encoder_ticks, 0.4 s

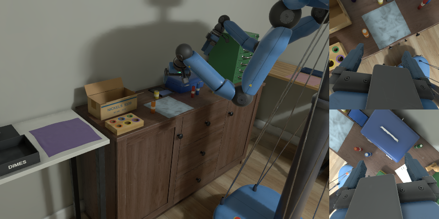R joints 2 42 74 19 -99 -44, 716 -167 1073, 29 32 -90, 74 -67 0, 94. L joints 32 9 118 35 -108 -52, 500 337 1036, 48 -35 -80, -59 -81 0, 94. Torso joints 744. Base. Camera -393 1316 1511, 63 -65 -44, -69 -72 7
2074,2530,2894,2270,920,1547,94,2416,2150,3386,2450,823,1461,94,744,0,0,2048

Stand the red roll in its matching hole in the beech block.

2073,2528,2899,2269,918,1548,94,2419,2150,3387,2452,822,1459,94,744,58,-57,2041
